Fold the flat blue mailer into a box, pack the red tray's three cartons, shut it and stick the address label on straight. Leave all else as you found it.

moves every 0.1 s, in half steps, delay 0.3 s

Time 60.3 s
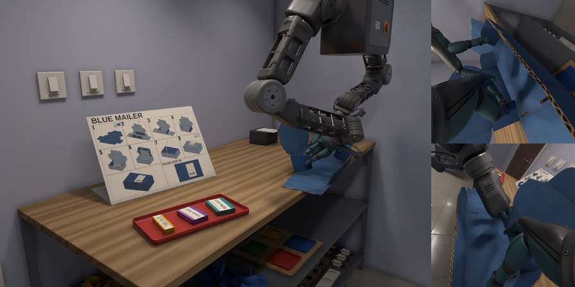C513 R613584577504600501405504468096t515488623i521606624m502611626r487607622e692512650 L589590554427566518469491405000t515461624i517448625m505449624r487451622e536522493

R564478511488534513500
R566484511487536515500
R565484509487536515500 L500502500
R565486509487534515500
R566486511487534515500
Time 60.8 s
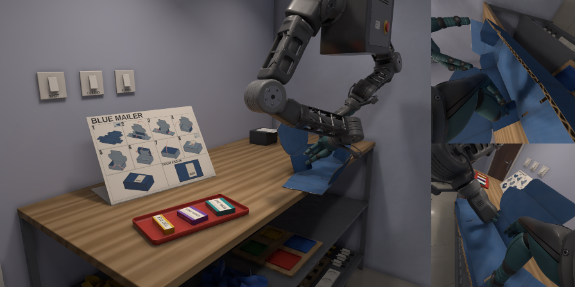C513 R624573579495600494401495489096t515488623i521606624m504606625r487607622e704500653 L588590554427566518469491405000t515461624i517448625m505449624r487451622e536521493

R564488513489534517500
R563490518489536517500 Lt503474488
R559496527490536519500
R557504537492534520500
R553512548494532522500
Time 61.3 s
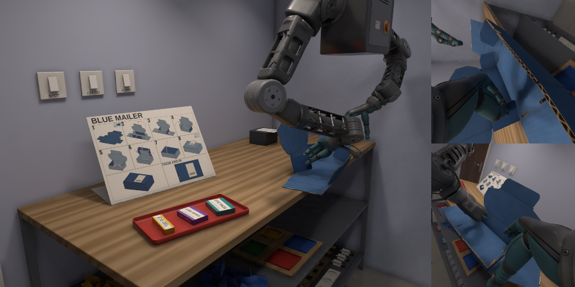C513 R640569581479597487404482520096t515488623i521606624m504606625r487607622e713486654 L588590554427566518469491405000t515461624i517448625m505449624r487451622e536521493

R552516553495532524500
R551516557495532524500
R548518555495532524500
R543522550496532521500
R535528540498530519500
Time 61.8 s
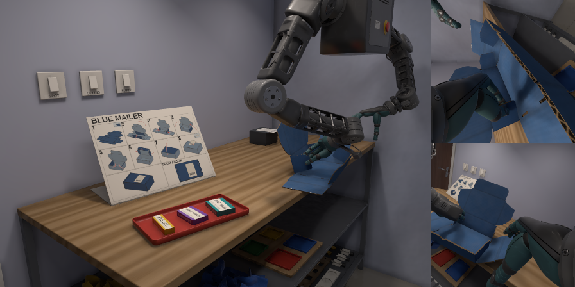C513 R653570592458590490418468548096t515488623i521606624m504606625r487607622e715481655 L588590554427565518469491405000t515461624i517448625m505449624r487451622e536521493

R518536519499524515500
R500544502498518511500
R489548488500514508500
R486552482501512506500
R483552479501512504500
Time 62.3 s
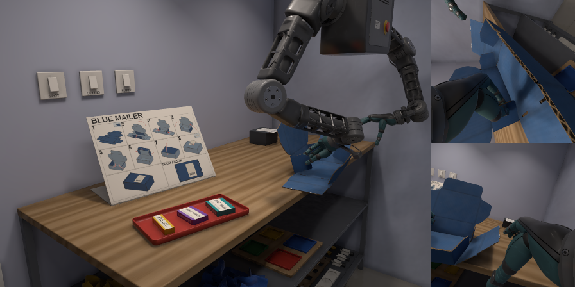C513 R661577602443582500438457566096t515488623i521606624m504606625r487607622e716486650 L588590554427565518469491405000t515461624i517448625m505449624r487451622e536521493

R481552479499512504500
R484548481499512504500 Lt502475488i502515493
R489542484499510504500e484542462
R494528489500506502500
R495514497
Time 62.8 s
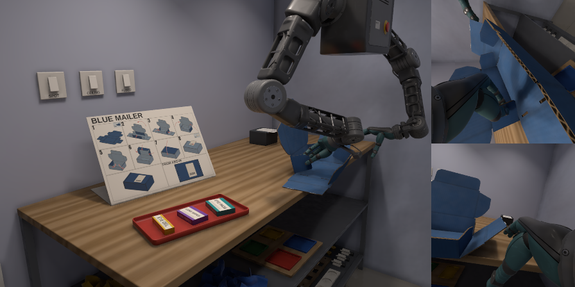C513 R657589597438579506448454572096t515488623i521606624m504606625r487607622e715498638 L588590554427565518469491405000t515461624i517448625m505449624r487451622e536521493

hold
R500500502500500500500
hold
R502500500
hold
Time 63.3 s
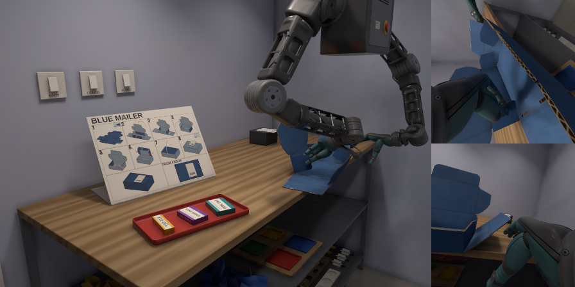C513 R655594596438578508452453574096t515488623i521606624m504606625r487607622e713504632 L588590554427565518469491405000t515461624i517449625m505449624r487451622e536522493

R492502512500492500500 L509508496
R482502530500482500500 L518516490
R475492528502482502500 L520518490
R478478503503492504500 L513512493e515504493
R478466472503500505500 Le508502490
R478460464503502505500t500502501i500498501m500498500r500498500 Li503516493r501505497
R476462464506506509500 L502502500
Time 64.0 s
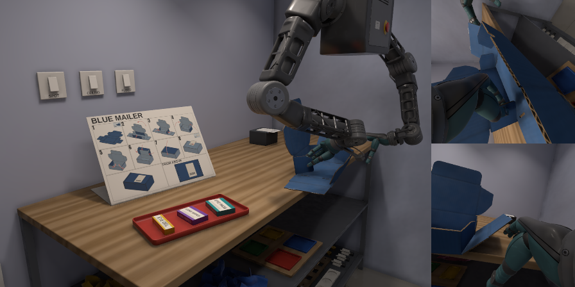C513 R652594600437577503446453569096t515488623i521606624m504606625r487607622e712502638 L591592553426565518469491405000t514461624i517448625m505449624r488453621e538523493

R472470463507510513500
R466480456506514519500
R462486455506518521500t500503501i500498501m500497500r500498500
R459488460509512514500t500505501i500496501m500498500r500496500 L500512500
R454488465509500502500t500514503i500491502m500496501r500496500 L500524500
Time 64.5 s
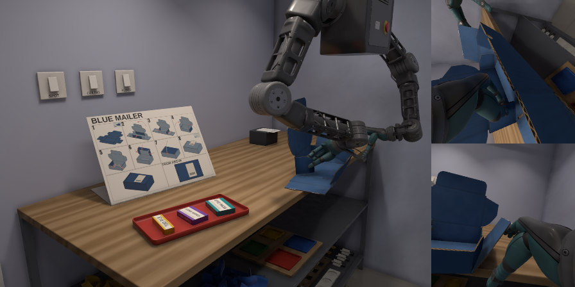C513 R646585592432573509451446569096t515489624i521604625m504605625r488605622e712504633 L591593552426565518469491405000t514461624i517449625m505450624r487453620e539523492

R452488477504494489500t500523503i500488502m500494501 L500526500
R450488488498498482500t500521502i500491501m500493500 L495520503t503474489i503517492m499504499r501503498
R449488492497502478500t501510501i500499500m500497500r500496500 Lt505473488i503515493m500505498r501500500
R453490491501502473500t501498500i501505499m500501500 L493514497
R457494489508500468500t501492499i502507498r500495500
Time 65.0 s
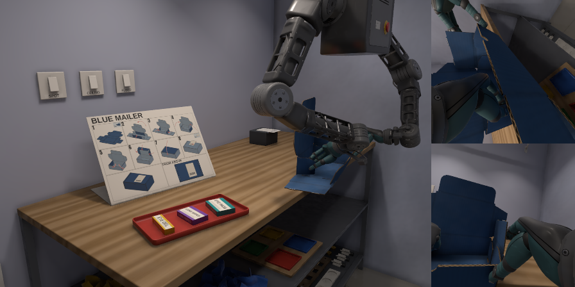C513 R636582583428567517459439568078t514502626i520591628m504600626r488601622e709510623 L592595552426565518469492405000t513461623i517448625m505450623r488454620e541524492

R462498485513498465500t502491499i502507498
R467502480515498462500t502495499i503506498 L495510497
R471506479514498460500t502499500i503506498 L495506497
R475510479512496459500t501501500i503505498 L496500499
R479514478508496458500 L496492499
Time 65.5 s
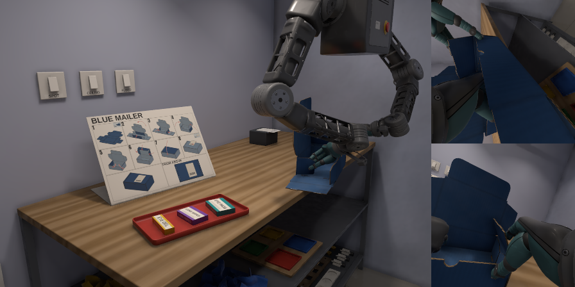C513 R626580582446582521447448567075t513503626i519590628m504598626r488595622e710510621 L592595552426565518469492405000t512461623i519447625m504450624r489453620e541524492

R482514483504496458500i502502499 L496490501
R485512487498496460500t501500500i501502499
R491506494492494461500i501502499
R496498499484492462500t501500500i501502499r500503500
R499490504480492463500t500502500i501501499 L502500500t503475488m500506496
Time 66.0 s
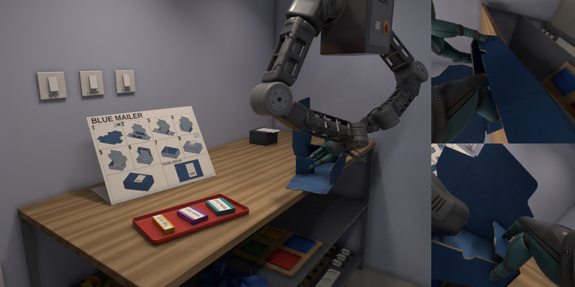C513 R622583577476593528430464562078t514502626i520593628m504598626r488595622e709513611 L591594552426565518469491405000t514460623i520446625m505449624r488452621e540523492

R501486506477490466500t500503501r500502500
R504486507477488468500t500504501i501500499m500499500e502496520
R504488509477486470500t500504500i501499499
R504492511485478477500t500505500i501499499m500498500
R505498513493468487500t500505500i501500499
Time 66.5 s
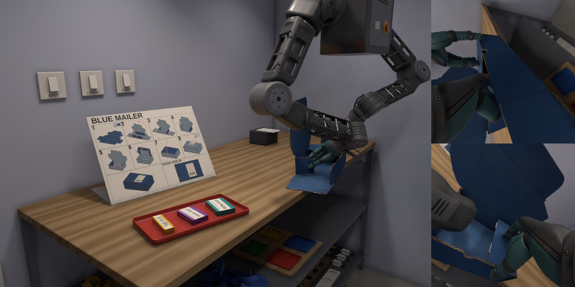C513 R621582577505599515420495560077t515503626i520592628m504598626r488597622e710512609 L591594552426565518469491405000t514460623i520446625m504449624r488452621e540523492

R508502517497460495500t500505500i500500499m500498500
R508502517500458498500t500505500i500500499m500498500
R508502519500458498500t500505500i500499499m500498500
R506502517500458498500t500505499i500499498m500497500r500496500 Lt502476489r500504498
R504502518500458498500t500506499i500499498
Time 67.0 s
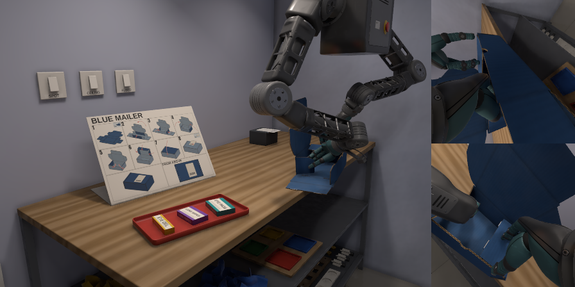C513 R622579579518598507409514540066t515511627i521587629m504596626r488597622e710511618 L591594552426565518469492405000t514460623i520446625m504449624r488451621e540523492

R502502518498458498500t501506499i500497498m500496500
R500504518498458498500t500486499i501504498m500496500r500495500
R497502517496460499500t500481499i501510498m500501500r499500500
R495502517496460499500i501511498r500501500
R493502518494460499500i500510498
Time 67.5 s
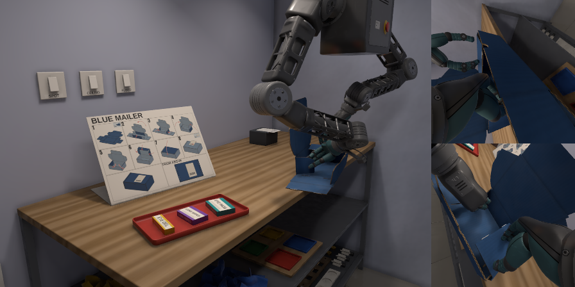C513 R623579584515598513401515505055t515519626i520585627m504592626r488594622e709507633 L591594552427565518469492405000t513460623i520446625m504449624r488452621e540523492

R493502518494458499500i500505499
R493502518494458499500t500501500i500496501m499500500r500498500
R493504516494460499500t500503500i500493501m500499500
R491504514494460499500t500512501i500489502m500496500r500498500 Lt502476489r501505498
R488504513494460499500t500521500i499487501m500494500
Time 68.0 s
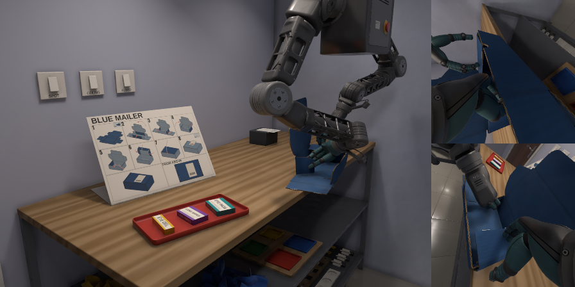C513 R622580588510599513406514469079t515500625i521597624m504591625r488593622e705503648 L591594552426565518469492405000t513460623i520446625m504449624r488452621e540523492

R488504513492460500500t500499499i500499500m500502500
R488506513492460500500i500503499
R488506513492460500500i500506499m500504500 Lr501506497
R488504509492460500500i500504499
R489504508492464500500i500501500
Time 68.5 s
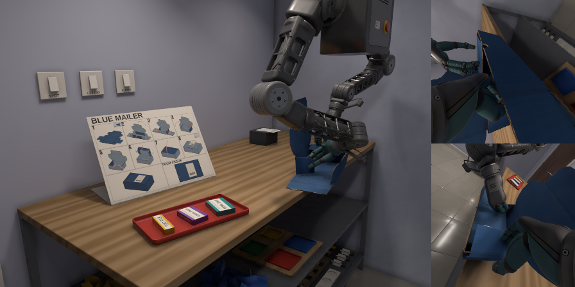C513 R619580591506599510423511437056t515515625i521586626m504586625r488591622e697500659 L591594552426565518469491405000t513460623i520446625m504449624r488452621e540523492

R491502506494472499500
R495502505498484498500i500499500m500502500
Ri500499500 Lt501476490r502506497
R500502500500498500500m500502501
hold
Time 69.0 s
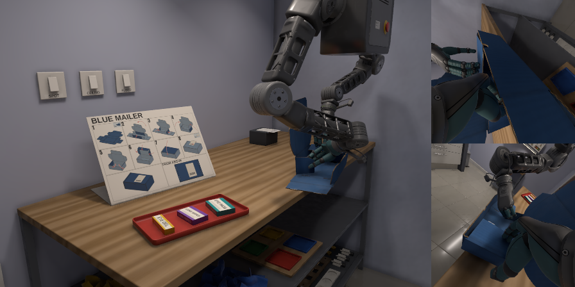C513 R616581593502600505446505416071t515504624i521591625m504589625r488591622e689498667 L591594552426565518469491405000t513460623i520447625m504449624r487452621e540523492

hold
hold
R502506500489498506500t500505500i500495500m500496500r500495500 L500502500
R502510500476496513500m500495500 L502504500
R501514504470496514500t500502500i500499500m500499500r500496500
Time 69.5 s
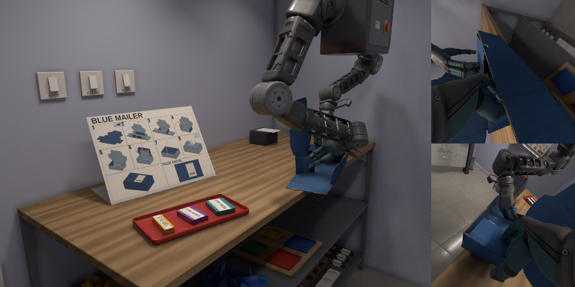C513 R616581593502600504449505414072t515504624i521590625m504591625r488591622e688498668 L592594552426565518469491405000t513460624i520447625m504449624r488452621e540523492

R501514504472496514500t500508500i500496500m500498500r500494500e481476526 L502504500
R498512502478496513500t501521499i500489500m500494500 Lt500475488i500516493
R498512502486498509500t502533494i500481498m500490498r500496500 L502504500
R498512500t503536489i500477496m500486497r500495500
R498510498498500500500t502526491i499480496m500487498r500492500
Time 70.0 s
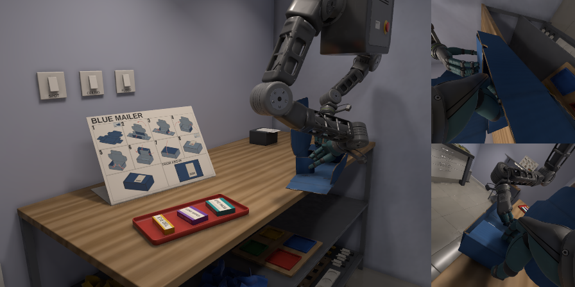C513 R615583592493599487452485413063t516509624i521586625m504587625r488585622e687494672 L592594552426565518469491405000t513460624i520447625m504449624r488453621e540523492

R497508495t498484503i500503501m500499502r500496500
R494508491502500500500t498485504i500506502m500499503r500495500
R496510491507500496500t499495502i500503501m500503501r500493500 L502504498
R499512496511500494500t500507499i500496500m500500499
R502514498518500490500t500509499m500501500 L500508502
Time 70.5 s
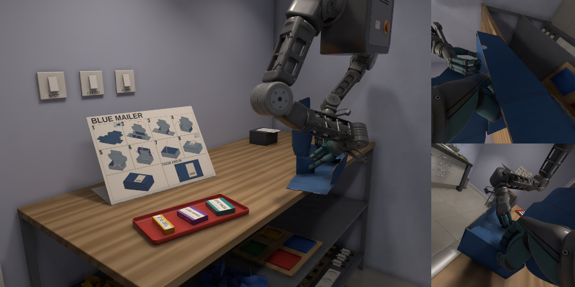C513 R615585593489597480454478414022t517533621i520568624m504572624r488576622e684493674 L592594552426565518469492405000t514461624i523447626m504450623r488454620e541523492

R500516498524500487500 L500510502
R499518496529500484500i500496499m500499500r500498500 L500514500i497517492m500504498
R500524498529500484500m500499500 L498516500
R500528500530500486500t501504499 L498520500
R501530504526502486500t501505499m500499500r500499500 L498520500t506473488i498516493r500501500
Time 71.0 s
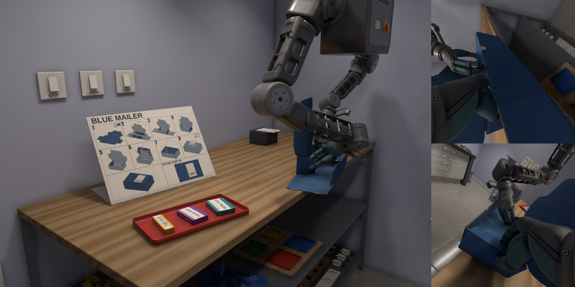C513 R615587592495599491453490412030t515527624i521571625m504574625r488569622e684498670 L592595552426565518469492405000t513461624i523447626m504450623r489454620e541523492

R501528504526502486500t501506499i500498500 L498520500
R501526504524502487500t501506499i500497500m500498500r500498500
R501520504516500490500t500505499i500496500m500498500r500498499
R501512504509500496500t500506499i500495500m500497500r500497499
R503508505505500497500t500508498i500495499
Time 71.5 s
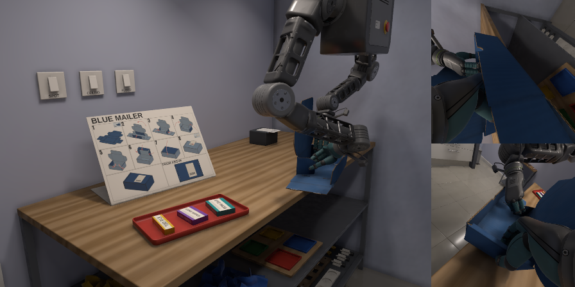C513 R615593592507599513453515413025t516530623i521569624m504573625r488568622e682507664 L593596552426565518469492405000t509460623i516446625m504449624r488453621e542524492

R504508507505500497500t500510498i500494499m500497500r500499500
R504510509t501512497i500493499
R504510509504500499500t501513496m500497499
R504512511506500499500t501514496i500492498r500499500
R506512511504500497500t501515495i500491498
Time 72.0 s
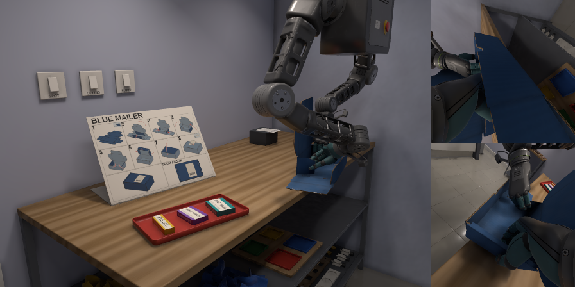C513 R615595592512597522454525415022t515531623i521567624m504569625r488566621e680510661 L593596552426565519469492405000t509460623i516446625m504449624r488453621e542524492

R507510515496500501500t501516495i500490498r500498500
R508508519489500506500
R510506518486500509500t501517494i499489497m500497499
R510506518483502508500
R510504518483500508500t501516494i499486496m500495498r500495499
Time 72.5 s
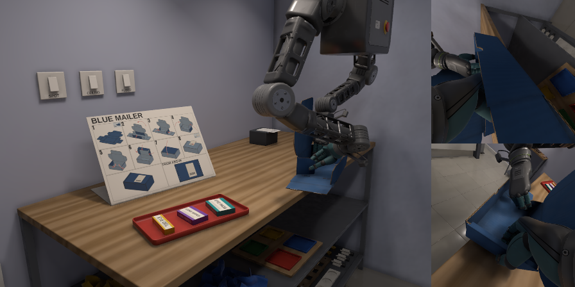C513 R615595592511597521454524414020t516532623i521567625m504568624r488566621e680510661 L593596552426565519469492405000t509460623i516446625m504449624r488453621e542524492

R508502517485500507500t502516494i500484495m500494498
R507500513489500506500i500483495m500493498r501494498
R504498509493502506500t502514495i500483495r501493498
R504496507495502503500t502514494i500482494
R503494505495500503500t501514495i499484495m500495499r500495499 L494514499
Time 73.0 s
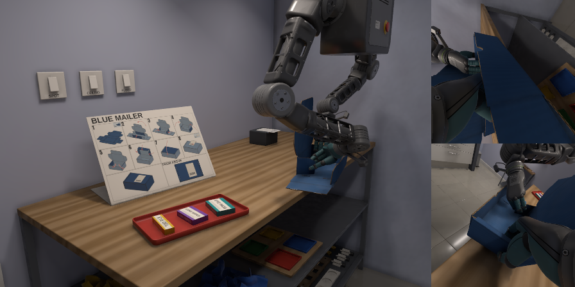C513 R616596594504600507453508412013t516539621i520567625m504568624r487567622e683504666 L593596552426565519469492405000t509460623i516446625m504449624r488453621e542524492

R501494504t501515494i499483494r500497499
Rt502517493i499482493m500495498
Rt502518492i500480492m501493498r500496499
Rt502519491
Rt502520490i499479491m501492497
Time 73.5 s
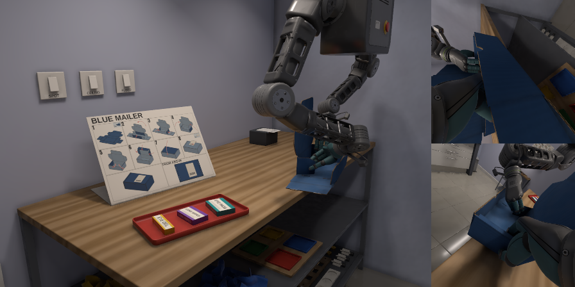C513 R616595595501600502453502412005t516543621i520562625m504563624r488563621e684501668 L593596552426565519469492405000t510460623i516446625m504449624r488453621e542524492

R500498500502496500500t501517493i498484494m500493498 L496512499t504486496i502510497m501503499r500501499
R499500496505488497500t501512495i498486495m500495498 L494510499t499500500i500501500m500501500r500501500
R496502493509480496500t500509496i498488496m500496498 L494506499t500502500i499498500m500498500r500498500
R494504489511478496500t500508497m500497499 L494502501t501504500i499496500m499496500r500496500
R494506489509482496500t499507498m500499499r500499500 L496494501t502510500i499488500m500488500r500484500
Rt499507498i500490497m500501500r500501501 L500490500t504524500i499476500m499476502r500477501
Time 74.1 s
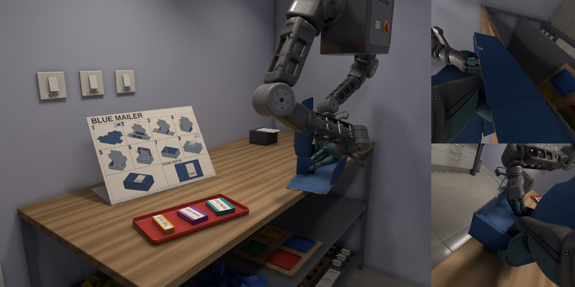C513 R616595595502600504457505410004t516542622i521562625m504562624r488561621e683502668 L593596552426565518469492405000t509462624i516445626m504448624r488452621e542524492

R500504498t499507498i500492498m500501501 L507472496499494494500t504533500i500472499m500473501r500466500e493496497
Ri500493498 L519446492496486482500t503533500i501471499m500466500r500464500e494494489
Rr500499500 L531424490497478474500t502521500i504480499r500475499e498492480
L536416486498474470500i504488500m501486499r500486499e507494474
L540426494500474469500i504495500
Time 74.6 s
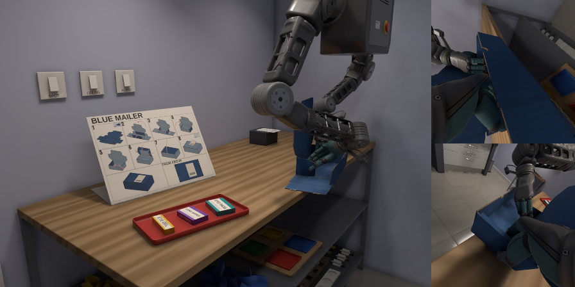C513 R615595593503599510467510406006t516539623i521560625m504561624r488560621e678505667 L593593551428567516471492405057t513491624i515418626m503420626r488420622e541523491

L540446504504474471500
L540466516509472474500
L544482524515472474500
L545490529517472474500
Rt499507498 L545496529517474476500e537518513
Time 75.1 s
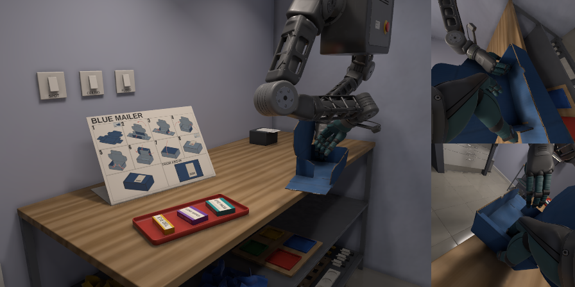C513 R615595593503599510467510406006t516539623i521560625m504561624r488559621e678505667 L603576550446584502491496400090t515506624i521401625m504401625r488400621e543523487

L545496531517474476500e538518515
L545498531517472474500e539516512
L543498530517472474500e542514508
L543500530517472474500e542514508
L543500532517472476500e545514509
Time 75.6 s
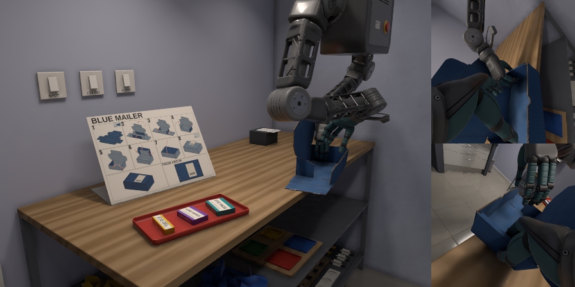C513 R615596593503599510467510406006t516539623i521560625m504561624r488559621e678505667 L615574557464593504516510402090t515506624i521401625m504401625r488400621e553527489

L544504534517472476500e546512513
L543510538518470478500
L540520543516468480500
L536524546515468483500
L532526544513470485500
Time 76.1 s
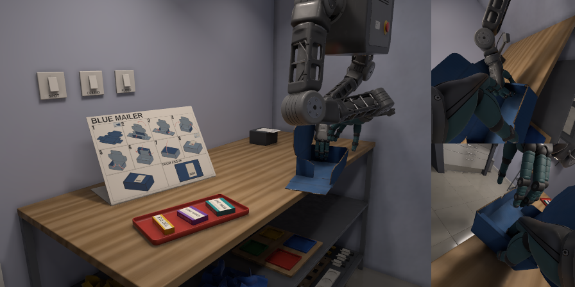C513 R615596593503599510467510406007t516539623i521560625m504561624r488559621e678505667 L626574566484598511542517411090t515506624i521401625m504401625r488400621e564531491

L524522536512476487500
L515516521507486492500
L506508509503494495500
hold
hold
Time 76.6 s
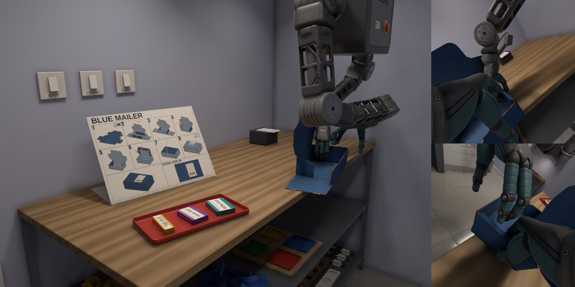C513 R615596593503599510467510406006t516539623i521560625m504561624r488559621e678505667 L635580576493598520565519427090t515506624i521401625m504401625r488400621e578533496

hold
Rt498508498m500499500
hold
L498500498
L496500499
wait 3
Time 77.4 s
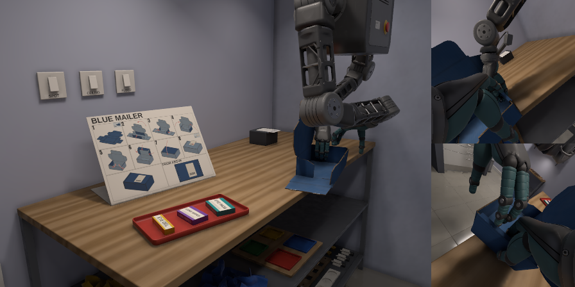C513 R615596593503599510467510406006t516539624i521560625m504560624r488559621e678505667 L635581577494598520566519428090t515506624i521401625m504401625r488400621e579533497

Rt498509497i500491498m500499500 L494510499
L490518500
L490524500e491502506
L495522497e495502507
R500506500 L495524495
R500508498 L492528493498498500500
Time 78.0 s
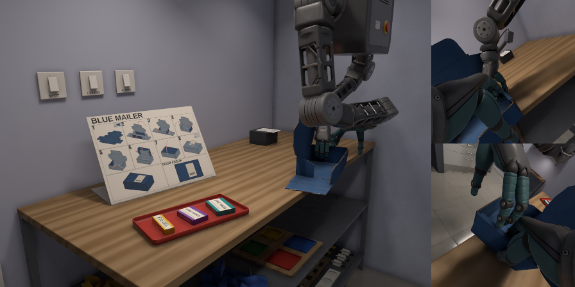C513 R615595593503599510467510406006t516539624i521560625m504560624r488559621e678505667 L634582577494598520566519428090t515506624i521401625m504401625r488400621e578533496

L490532492i500504501
R497508496 L488536492i500506502
R497510496 L486540491491500498500
L484544491i498511503
Li497515504
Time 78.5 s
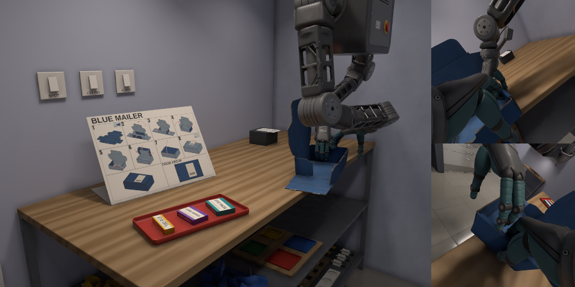C513 R615596593503599510467510406006t515539624i521559625m504559624r488559621e678506667 L634585576493597524567522429093t515506624i522395623m504401625r488400621e578533497

R498506498 Li497519505
Rt499512496i500494498 Li496522506
Li496525506
Li496527506
L483538495i496529506
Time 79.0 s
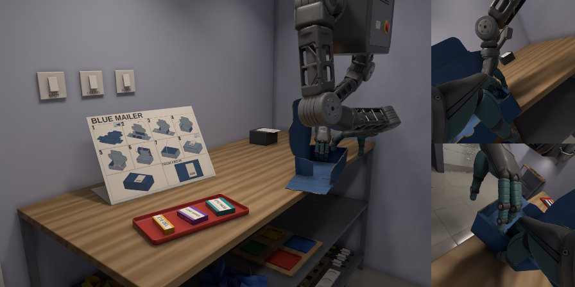C513 R615596593503599510467510406006t515537624i521558625m504559624r488559621e678506666 L634587575491596526566525429096t515506624i523389621m504401625r488400621e577533496

L482544493i496530506
L481550490i496532505
L481556488i496534505
L481556488i495536505
Li495538505
Li495540505
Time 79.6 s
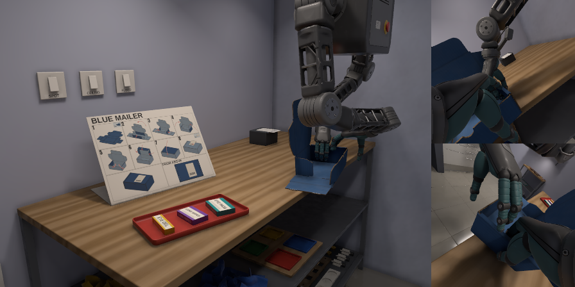C513 R615596593503599510467510406006t515538624i521558625m504559624r488559621e678506666 L634587576491595529566527430095t515506624i523391622m504401625r488400621e577533496

L480552490
Li495541505
hold
Rt500512496 L482544492i495541505
L482536493i495542504
L485528497
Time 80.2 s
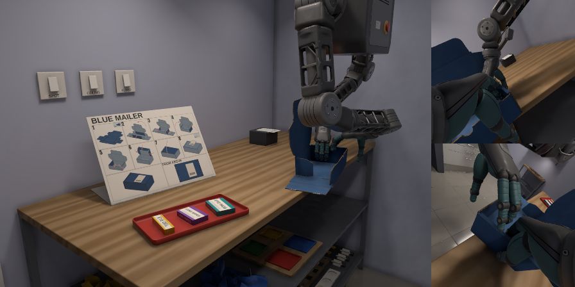C513 R615596593503599510467510406006t515538624i521558625m504559624r488559621e678506666 L634587576490595531565530430096t515506624i523390622m504401625r488400621e577533496

L487522497i495540503
L491518494i496538503e495500503
L494514493
R499506496 L496510493
L500504492
